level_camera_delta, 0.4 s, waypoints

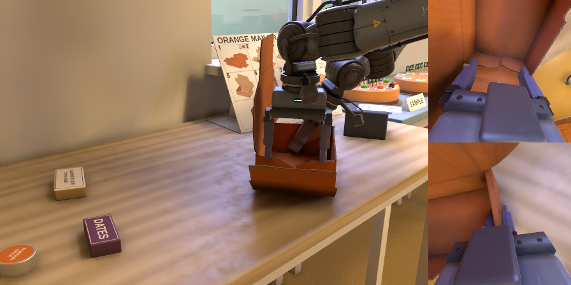R 198 328 1013, -47 88 11, 24 1 97, 13. L 154 271 783, -1 100 0, 98 1 -19, 91. Base. Camera 1133, 0 30 95, 100 0 0

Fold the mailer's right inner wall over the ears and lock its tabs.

R500500498501500503515 L502500500500500500501 B500500500
